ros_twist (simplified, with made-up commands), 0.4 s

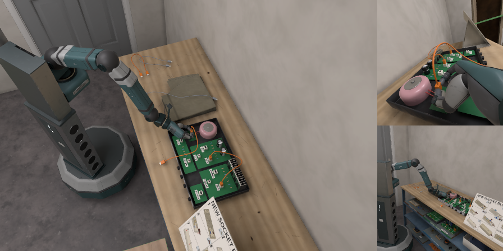R 209 -706 43, 65 -55 -53, -62 -78 5, 5, tips 17 31 108, 18 58 109, 6 45 63. Base. Camera -529 -1149 1410, 47 30 -83, 54 -84 0

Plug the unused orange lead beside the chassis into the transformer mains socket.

twist: {linear: {x: 0.000, y: 0.000, z: 0.000}, angular: {x: 0.00, y: 0.00, z: 0.00}}
gripper: {position: 0.000}
thumb: {thumb_x: 0.000, thumb_y: 0.000, thumb_z: 0.000}
index: {index_x: 0.000, index_y: 0.000, index_z: 0.000}
middle: {middle_x: 0.000, middle_y: 0.000, middle_z: 0.000}
cmd_vel: {linear: {x: 0.000, y: 0.000}, angular: {z: 0.000}}
